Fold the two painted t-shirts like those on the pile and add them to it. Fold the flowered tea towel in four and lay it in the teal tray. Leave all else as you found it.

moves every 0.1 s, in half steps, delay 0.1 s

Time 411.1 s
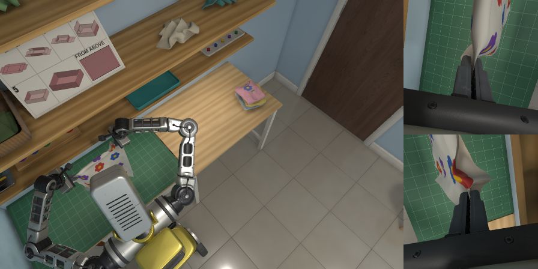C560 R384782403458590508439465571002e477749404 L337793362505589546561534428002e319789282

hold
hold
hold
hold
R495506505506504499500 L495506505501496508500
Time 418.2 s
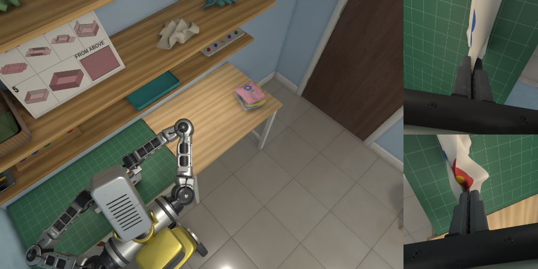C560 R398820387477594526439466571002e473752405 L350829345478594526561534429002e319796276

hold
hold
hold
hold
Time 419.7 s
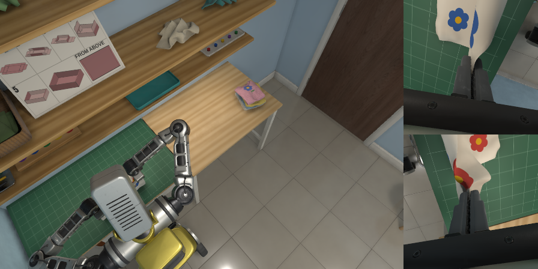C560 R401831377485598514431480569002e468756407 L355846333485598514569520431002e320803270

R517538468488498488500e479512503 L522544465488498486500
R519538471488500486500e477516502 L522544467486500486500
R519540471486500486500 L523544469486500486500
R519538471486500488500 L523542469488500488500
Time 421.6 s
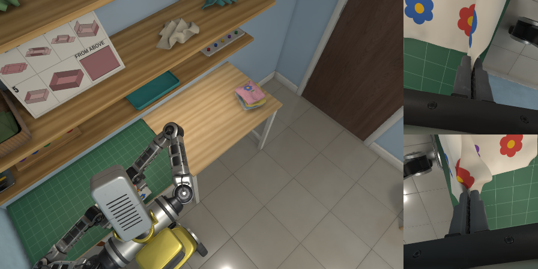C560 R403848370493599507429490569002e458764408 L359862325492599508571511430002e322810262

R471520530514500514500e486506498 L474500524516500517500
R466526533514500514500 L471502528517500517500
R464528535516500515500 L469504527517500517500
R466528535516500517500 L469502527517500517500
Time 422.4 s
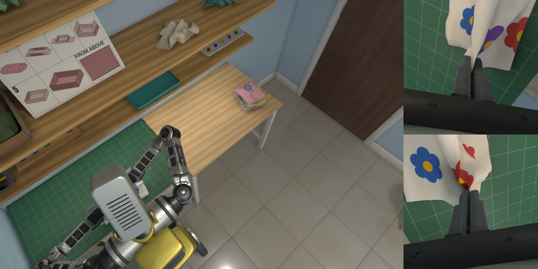C560 R389859384472592527434461564002e453772408 L346862337468589531564545438002e322811261

R471528528507500507500e486520498 L476508522514500514500
R471528528505500507500e483520495 L476508522514500514500
R471528530507500507500e488520498 L474508522514500512500
R475528528507500507500e488522496 L476506522512500512500e497492506
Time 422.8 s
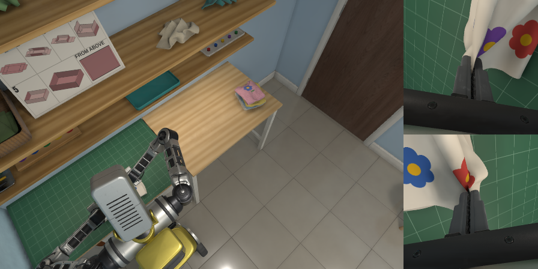C560 R382865391467589532437454562002e450777408 L341864342458581540558558443002e323813261

R485518516 L486504512507500507500e495488507
R495504505 L495500505
hold
hold
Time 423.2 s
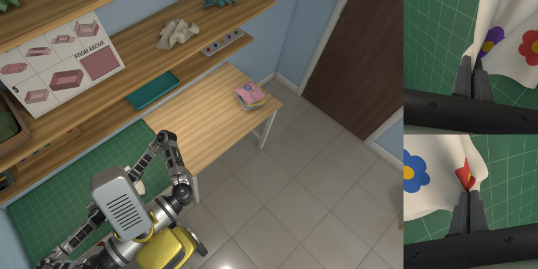C560 R379869394464587535438450560002e448780407 L337865345454577545555564446002e323811262

hold
hold
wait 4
R500512502 L500512498
R500522502 L503524496498500498500e501500504
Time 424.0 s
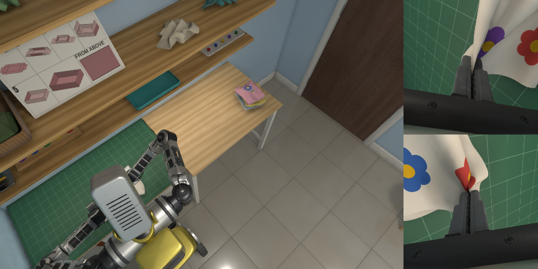C560 R379869394464587535438450560002e448780407 L337865345454577545555564446002e322811262

R500526502 L505530497496500497500e499498506
R502526502 L503528496494500497500e499500506
R502524500495500495500 L508526491491500490500
R503520496490500488500e500510500 L512524488488500486500
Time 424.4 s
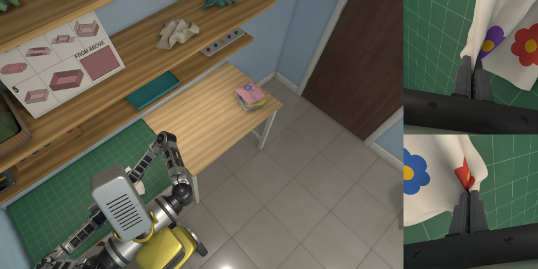C560 R379874395464587535438450560002e447783407 L338871345456579543556562445002e323812263

R503516496488500486500e502510500 L514524486484500483500
R504518499488500486500e496512497 L514524486483500483500
R505516497486500486500 L514522486481500481500
R505512497483500483500 L512520486479500478500
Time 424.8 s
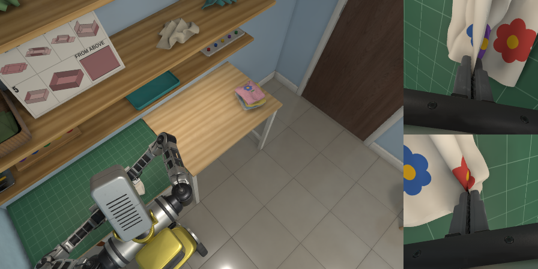C560 R379878394472592527434461564002e447786407 L341876342465587534562548439002e323811264

R505510497483500481500 L512518486478500476500
R503508496483500481500 L512516488478500476500
R503508496483500483500 L510512489477500478500
R503506496484500485500 L505510493479500480500
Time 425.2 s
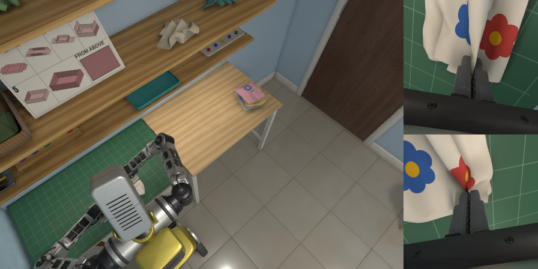C560 R380881393485598515430479568002e444785406 L344880339481596519569527433002e323810266

R504506499486500486500 L505508495481500481500
R502506498486500486500 L505508495483500481500
R502504498 L503504496490500488500
hold
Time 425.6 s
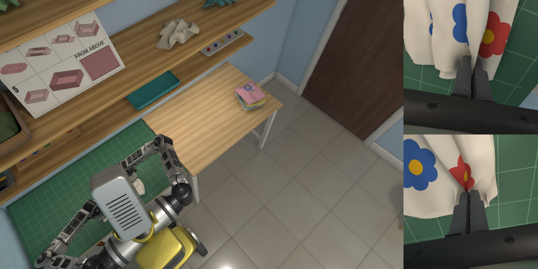C560 R381882393496600503428495570002e442787405 L345882338496600504571506430002e323810270

L500502498498500500500
hold
hold
R505474497502500500500 L502482498502500502500
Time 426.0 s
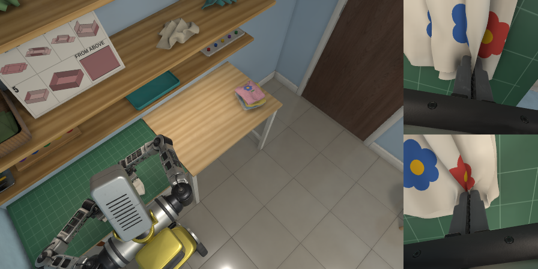C560 R381882393496600502428496570002e442788405 L345882338497600503571504430002e323810270

R510446491504500503500 L505462497503500505500
R510434487505500505500 L505454497505500505500
R512436486 L505454497503500505500
R510436485504500503500 L505456497504500503500
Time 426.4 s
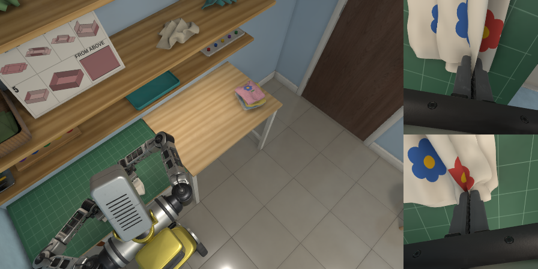C560 R383873391494600505428492569002e445781406 L346876337495600505571507430002e322808269

R512436486504500503500e518452503 L505456497504500503500
R517438481 L509458493
R522440477 L512460488
R524440476498500498500 L514462488498500500500
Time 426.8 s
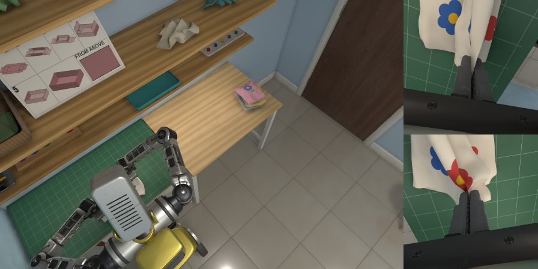C560 R386859388492599507429489569002e450772407 L347866336493599507571510430002e320805267

R527440474496500497500 L514462488496500497500
R527440474 L514462488
R525440474498500498500 L514462486498500498500
R527440474 L514462488498500498500
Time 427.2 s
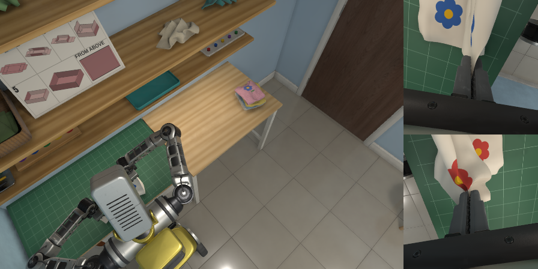C560 R391846382493600506429491569002e456765408 L350858333494600506571509430002e319801267

R527446474498500498500 L514468486
R531476469495500495500 L524490480496500497500e498492498
R536510463493500493500 L529514472493500493500e501502494
R541526462493500493500 L531528469493500493500
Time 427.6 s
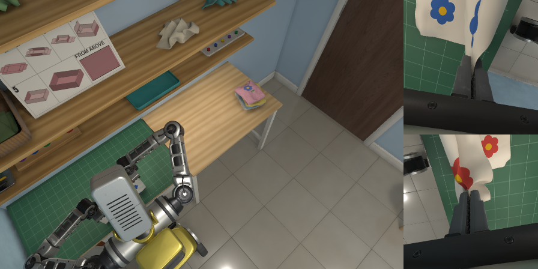C560 R397835376495600504428493569002e460759407 L354852330495600505571507430002e318799266

R538528464493500493500 L531530469493500493500
R531526469495500493500 L529526474493500493500
R522524477495500495500e496506501 L522524479495500495500
R517524483495500495500 L519524483495500495500
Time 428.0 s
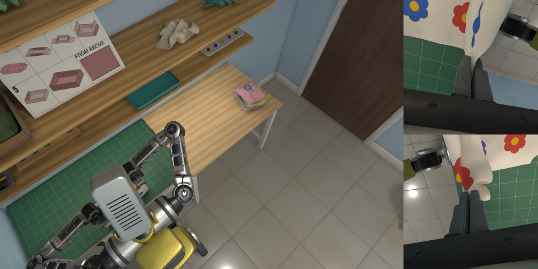C560 R405841368500600500428500570002e461762408 L361857323500600500572499430002e319802265

R519522483495500495500 L517524483495500495500
R519522481495500495500 L517524483497500495500
R517522483497500495500 L517522484497500495500
R510514489 L510514489
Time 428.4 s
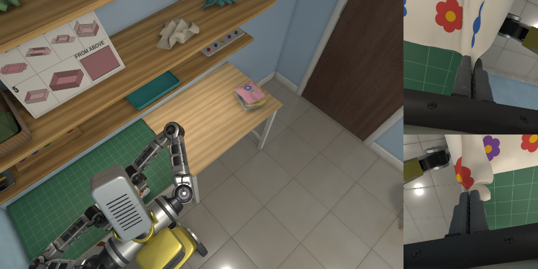C560 R409846364503600496429505570002e460764408 L365863320504600496571495430002e320805264

R505504497498500500500 L503504496
R502500500498500500500
R500500500
hold
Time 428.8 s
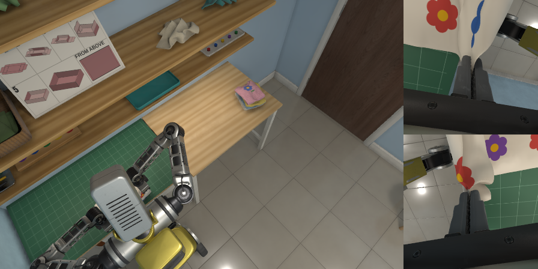C560 R411848363504600495429507570002e459765409 L366864318505600495571493430002e320806263

hold
hold
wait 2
R500512502505500505500 L498504502507500507500
R500522502511500510500 L497506504514500514500
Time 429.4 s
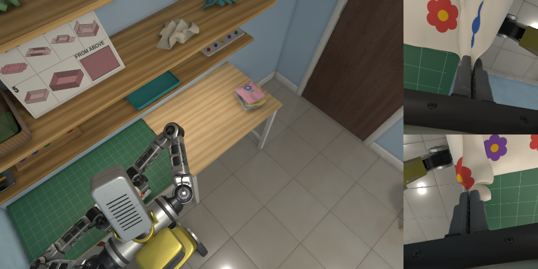C560 R411848363504600496428506570002e459765409 L366864318504600496571494430002e320806263

R500526502512500512500 L498508502517500519500
R498526502510500512500 L496508501517500519500
R498526502511500510500 L496508501517500519500
R500526502513500510500e486512500 L496508501517500519500
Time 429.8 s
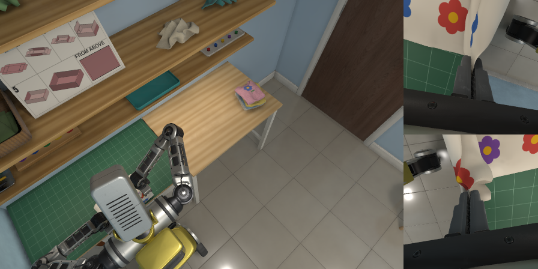C560 R410853363496600503428495570002e458768409 L365866319492599507571510430002e321807262

R500526502512500512500e488514500 L497508504519500517500
R497524504510500512500e490514500 L495506503519500517500
R486520514512500512500e488512500 L491504507517500517500
R474514524512500514500 L488504512516500517500
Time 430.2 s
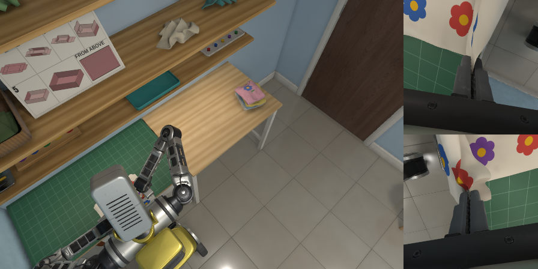C560 R410859364487598512429482569002e455771409 L364868320478595522568531434002e322810260

R469512531512500514500 L485504516514500516500
R470512534514500514500 L485502516514500516500
R471512532514500512500 L488502514516500515500e501500508
R469512529512500512500 L490504515516500515500e486470536
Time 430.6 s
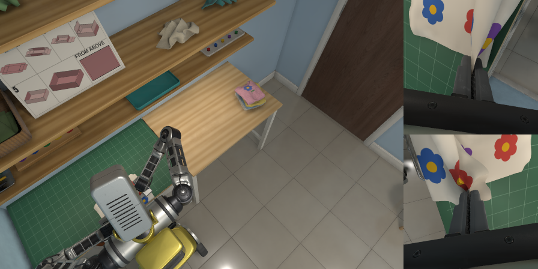C560 R403862371477595522432468566002e454774409 L361868323466589532563546438002e323812261

R471514528510500512500 L490506515512502512500e479440566
R473518528509500510500 L488506514509500510500e481424580
R473520526507500507500 L488508512507500507500e492424584
R474520524507500507500 L486508510505500507500e504428586
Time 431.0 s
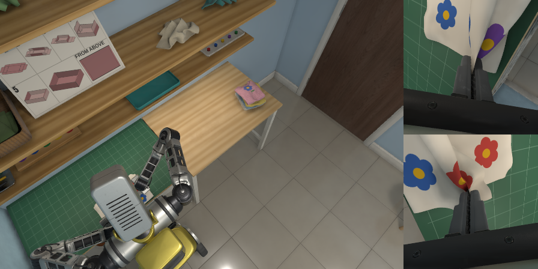C560 R397866377470591529435459564002e452777409 L359870326459582540559557443002e320802273

R474520524507500507500e500526500 L486508510505500507500e516430590
R476518524505500507500e508532501 L484508510507498507500e523438585
R485510516503500505500e508520501 L489504506e518466550
R497504506e504508501 Le508490515
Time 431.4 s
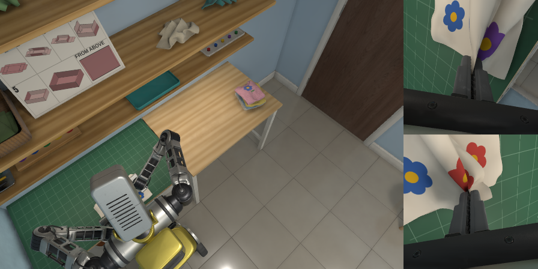C560 R392870382466588532437453562002e452782408 L356871328455578544555563446002e323787291

Re504504501
hold
L500500500500500502500
hold
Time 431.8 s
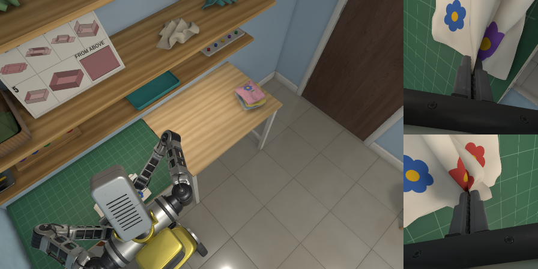C560 R391870382466588532437453562002e453783409 L356871328455578544556563446002e323785293

hold
hold
R495510505498500498500 L500510500498500498500
R490520511495500495500 L498518500497500495500e496516485
R490526513493500493500 L498522500495500495500e491520478
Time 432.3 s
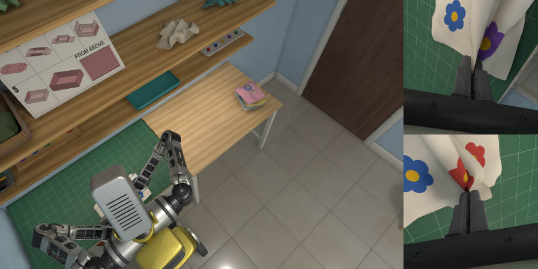C560 R391871382466589532437454562002e453783409 L356872328455578544556563445002e324786294

R490524511493500491500 L498522500493500493500e491514478
R492522511492500489500 L498520500488500488500e488502474
R492520509486500486500 L496516501481500481500e486496463
R494518509484500483500 L496516501478500476500e486494461
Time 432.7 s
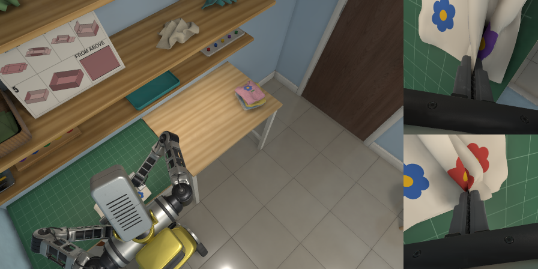C560 R389876385472592526434462564002e450784408 L355877328460583538559556442002e322789289

R492516509484500483500 L498514502478500476500e488498464
R495514507486500486500 L498510502479500478500e491500470
R499510504488500486500 L498508500481500479500e494500477
R499508504490500486500 L498508500481500479500e493500479
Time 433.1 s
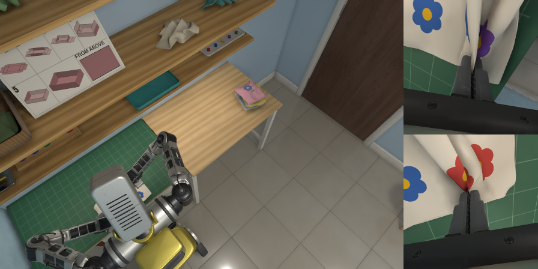C560 R387879386482597516430476568002e447783407 L355880329473593525566537435002e319788282

R497506504490500488500 L498506502479500480500e496506485
R499508504488500488500 L498506500479500480500
R500508502488500488500 L498506500483500481500
L498504502490500488500
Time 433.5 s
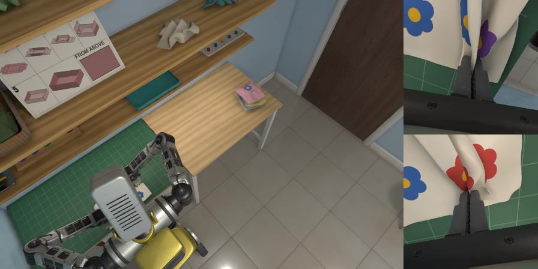C560 R387881387493600507429490569002e445784406 L354881329489599509571514431002e318789279

hold
hold
hold
R514472490 L505484497500502500500
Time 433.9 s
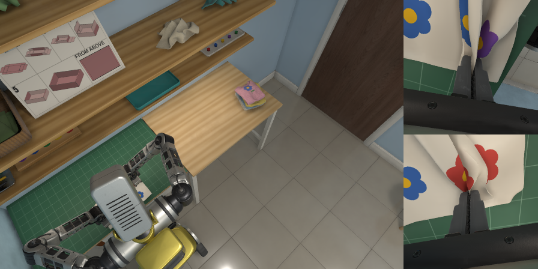C560 R387882387495600504428494569002e444785406 L354882329495600505571507430002e318788279

R528444478500502500500 L509466495
R531432471e527448508 L511458494
R531432471 L511458494
R531434471500502500500 L511460494
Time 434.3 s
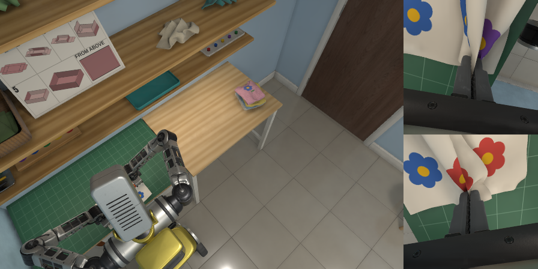C560 R392872383495600504429493570002e449778407 L356876328495600505571508430002e318785278

R531434471 L511460496498502500500
R531434473502500500500 L511458496
R531432473 L511456496500502500500
R528430476500502500500 L513448496
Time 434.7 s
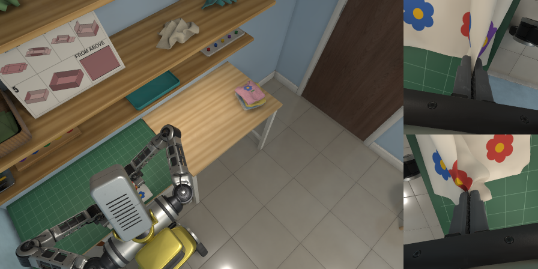C560 R397859377494600505430493571002e455769409 L358868328495600505570507429002e317780276

R525426484502502500500e533454495 L515438496e501460494
R526426488502502500500e534454491 L515432496
R525426486502500502500e534458489 L515430494500502500500
R525424486502500502500 L517432497
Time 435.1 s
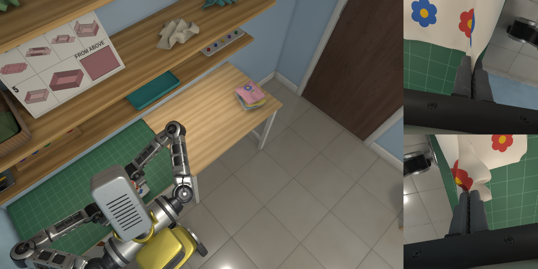C560 R404841373493600507430491571002e463759408 L361854326495600505570508429002e317773275

R524424488502502500500 L517434497500502502500
R524426488502502500500 L515432496
R522428487502502502500 L515432496502502500500
R518434491504502503500 L512438498502502500500
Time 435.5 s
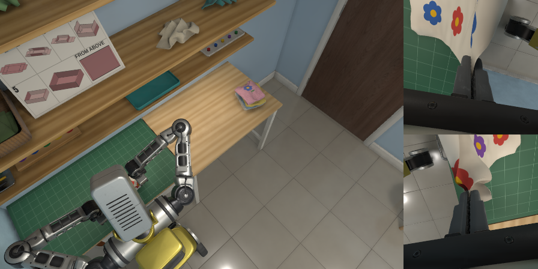C560 R409827370492599508431489572002e471752405 L364840326494600506569509428002e318765273

R513442494504500503500 L511444498502500502500
R511444498504500503500e527474486 L510446500502500502500
R512444498504502503500e527474484 L510444500502502502500
R512444498504502503500 L508444499502502502500
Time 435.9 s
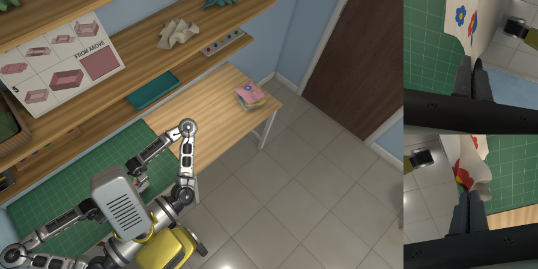C560 R413811368489599511432484572002e478746403 L367825325493599508568511428002e320758271

R511446498503500505500 L510446500502502502500e510466491
R511446498505500505500 L510446500502502502500e513466494
R511448498506502503500 L509448497502500502500e511472492
R506468499 L505468497e507484495
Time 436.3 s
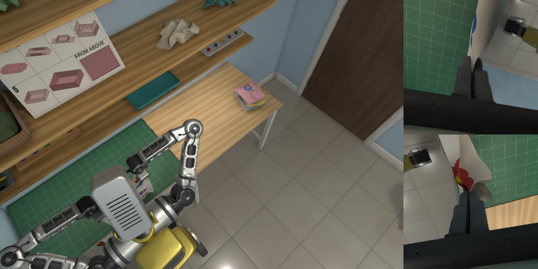C560 R415800368486598513433481572002e484742400 L369815325491599509567513427002e322751270

L502490500
R500500502
hold
hold
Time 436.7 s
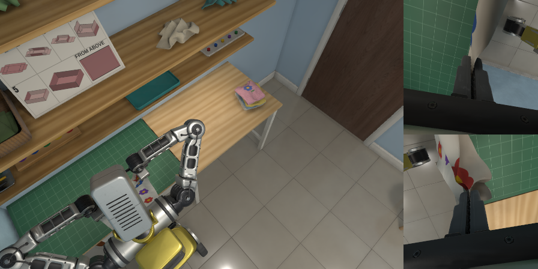C560 R416795368486598515434479572002e485741399 L370809325490599510567514427002e323749269

hold
hold
hold
hold
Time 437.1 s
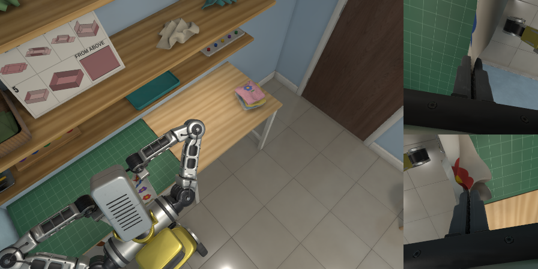C560 R416795368486598515434479572002e485741399 L370809325490599510567514427002e323749269

hold
hold
hold
hold
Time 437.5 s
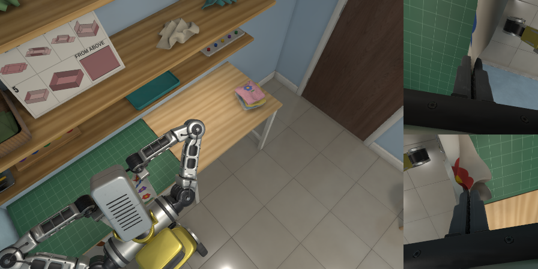C560 R416795368486598515434479572002e485741399 L370809325490599510567514427002e323749269

hold
hold
hold
hold
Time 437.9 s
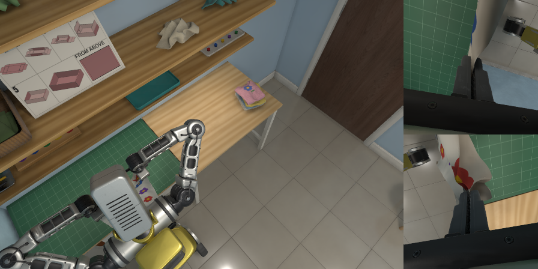C560 R416795368486598515434479572002e485741399 L370809325490599510567514427002e323749269

hold
hold
hold
hold
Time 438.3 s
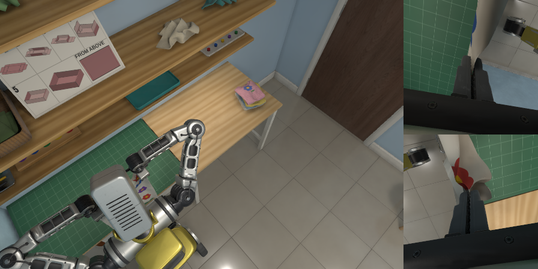C560 R416795368486598515434479572002e485741399 L370809325490599510567514427002e323749269

hold
hold
hold
hold
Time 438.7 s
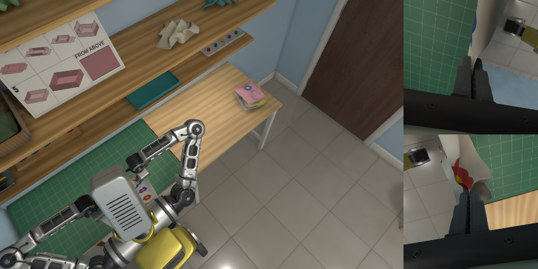C560 R416795368486598515434479572002e485741399 L370809325490599510567514427002e323749269

hold
hold
hold
hold
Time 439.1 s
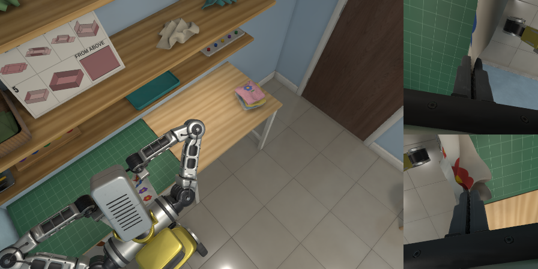C560 R416795368486598515434479572002e485741399 L370809325490599510567514427002e323749269

hold
hold
hold
hold
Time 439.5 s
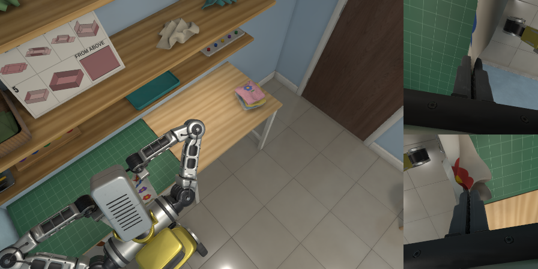C560 R416795368486598515434479572002e485741399 L370809325490599510567514427002e323749269

hold
hold
hold
hold
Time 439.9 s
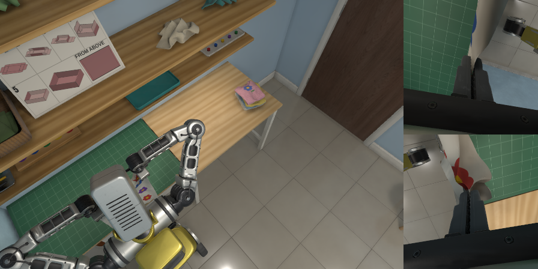C560 R416795368486598515434479572002e485741399 L370809325490599510567514427002e323749269

hold
hold
R505518495495500495500 L505518495497500495500
R510536487487500490500 L508536489491500492500
